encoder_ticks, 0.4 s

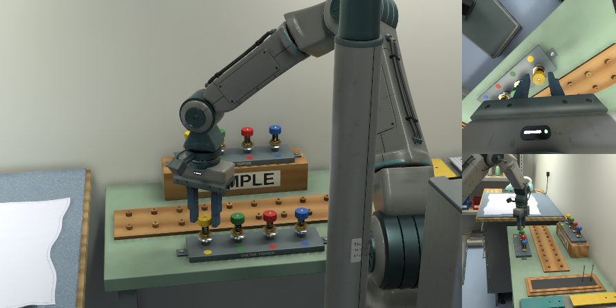R joints 9 37 49 110 -35 50 -83, 476 227 73, 0 1 -100, 63 78 0, 37. Torso joints 508. Base. Camera -845 465 791, 90 -20 -40, -22 -97 -2
2145,2464,2600,3299,1647,2611,1107,37,508,0,0,2048

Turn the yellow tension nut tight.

2225,2537,2731,3297,1533,2674,628,37,508,0,0,2048
